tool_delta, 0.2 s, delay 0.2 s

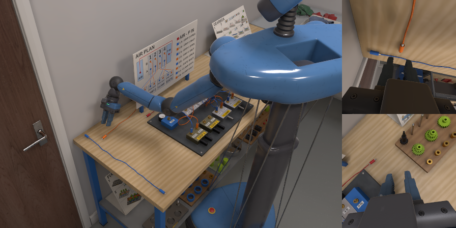R 428 1059 1732, -10 82 56, 98 -2 21, 24. L -328 1198 1278, -27 85 -45, 84 -1 -54, 24. Base. Camera 1279, 1 66 75, 100 -2 0

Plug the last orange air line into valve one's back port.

R500500500 L511507505502475500500 B500500500
